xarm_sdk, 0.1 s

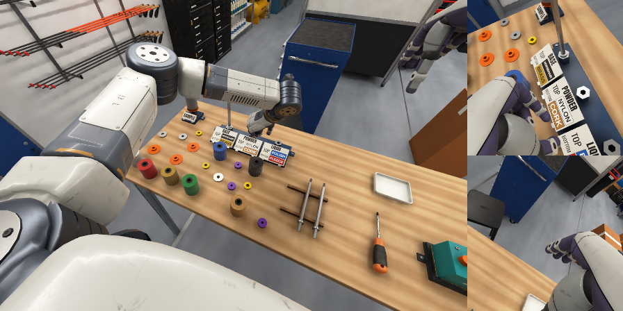R 610 -134 455, 0 0 -100, 100 0 0, 96, tips 15 -12 123, 21 106 124, 4 106 125, -13 107 122, -28 104 102. L 625 149 160, 31 -20 -93, 5 -97 23, 11, tips 15 -28 124, 15 -65 126, 7 -43 74, -10 -40 66, -21 -39 59. Base. Head 25 51. Camera 119 33 645, 57 27 -78, 43 -90 0
right.set_servo_cartesian([610.4, -133.9, 455.3, 180.0, 0.1, 90.0])
right.set_gripper_position(850)
right.move_thumb(14.9, -12.0, 123.1)
right.move_index(21.1, 105.6, 124.2)
right.move_middle(3.9, 106.3, 125.3)
right.move_ring(-12.6, 106.7, 121.6)
right.move_little(-28.2, 104.4, 102.2)
left.set_servo_cartesian([625.3, 149.0, 160.3, 166.0, -16.7, 7.3])
left.set_gripper_position(95)
left.move_thumb(15.1, -28.4, 124.2)
left.move_index(15.4, -64.8, 125.6)
left.move_middle(6.7, -43.5, 73.7)
left.move_ring(-9.7, -40.2, 65.8)
left.move_little(-21.4, -38.8, 59.5)
base.move(0.0, 0.0, 0.0)
head.move(25.3, 50.9)

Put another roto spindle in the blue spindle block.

right.set_servo_cartesian([610.4, -134.4, 455.2, 180.0, 0.0, 90.0])
left.set_servo_cartesian([609.6, 99.8, 139.4, 162.3, -13.7, 6.8])
left.move_thumb(15.2, -27.8, 124.3)
left.move_index(15.2, -64.6, 125.6)
left.move_middle(6.6, -43.8, 73.1)
left.move_ring(-9.7, -40.1, 65.8)
left.move_little(-21.2, -38.9, 59.5)
